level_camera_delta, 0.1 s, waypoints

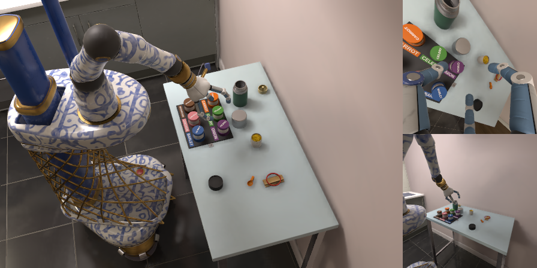R -18 1236 1039, 57 82 -3, 37 -29 -88, 85, tips 0 -54 146, 41 24 147, -45 25 146. Camera 2139, -5 80 59, 100 6 0

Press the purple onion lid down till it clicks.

R486480500500500501504t500501500i504502499m499502500
